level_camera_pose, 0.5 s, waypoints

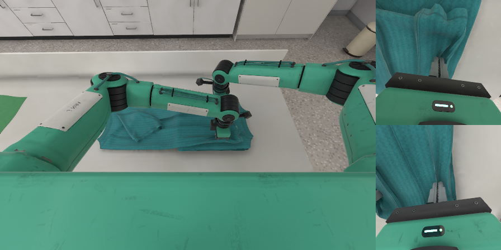R 140 635 481, 1 100 1, 0 -1 100, 2. L 134 635 309, 0 100 0, 1 0 -100, 2. Base. Head 0 60. Camera 1491, 0 87 50, 100 0 0
R535659370501600501500499600002 L534659327500600500501500400002 B500500500 E500500

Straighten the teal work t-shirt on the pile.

R533643370538593499500501600000 L531644328537593500500500400000 E500499
